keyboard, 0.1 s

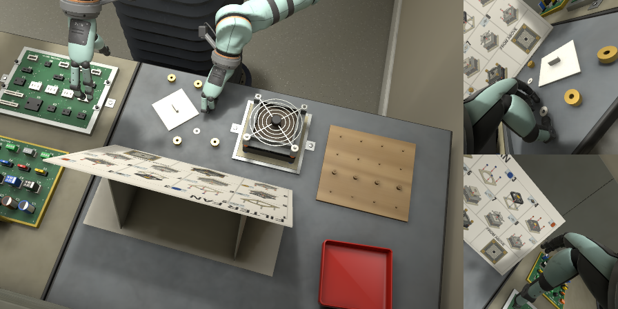R -252 689 458, 0 100 0, -25 0 -97, 81, tips 13 -10 103, 18 89 104, 3 90 105. L -48 935 539, 0 100 0, 39 0 92, 17, tips 14 -19 91, 14 -62 91, 6 -36 62. Base. Camera 933, 0 92 39, 100 0 0

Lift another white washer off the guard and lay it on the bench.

L> x2
